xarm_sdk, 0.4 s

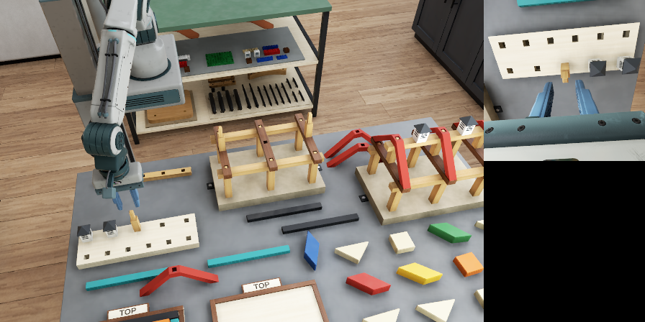R -17 -595 992, 0 0 -100, -100 0 0, 32. Base. Camera 169 -1289 1816, 11 68 -73, 98 -20 -4
arm.set_servo_cartesian([-16.9, -595.0, 991.7, -179.9, -0.3, -90.2])
arm.set_gripper_position(249)
base.move(0.0, 0.0, 0.0)

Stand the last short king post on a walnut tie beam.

arm.set_servo_cartesian([-18.7, -595.5, 938.3, -179.9, -0.3, -90.3])
